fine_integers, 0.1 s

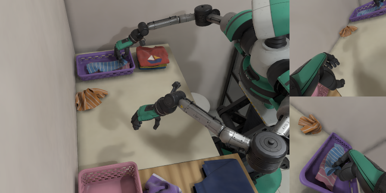R 612 -505 818, 17 0 -99, 99 -1 17, 0, tips 14 37 124, 26 47 125, 4 49 125, -13 47 122, -28 49 109. L 573 70 904, 0 0 -100, -86 50 0, 49, tips 15 -15 124, 21 -79 125, 4 -79 125, -13 -80 122, -27 -82 109. Base. Camera 725 789 1772, -14 -71 -69, -98 19 0
61176,-50475,81775,21404,21266,1765,0,1408,3749,12356,2615,4687,12463,428,4893,12540,-1274,4699,12197,-2790,4864,10937,57258,7001,90366,15647,-27234,29,4934,1495,-1472,12429,2134,-7891,12503,417,-7920,12522,-1282,-8039,12156,-2740,-8215,10932,0,0,0

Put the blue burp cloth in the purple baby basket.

60747,-50462,81318,21163,21582,1748,57,1762,5886,11476,1921,3586,11932,472,4278,12228,-1272,4687,12195,-2781,4939,10935,57247,7007,90377,15648,-27236,30,4931,1497,-1444,12430,2136,-7818,12502,412,-7968,12527,-1285,-8020,12154,-2738,-8259,10930,12,0,0
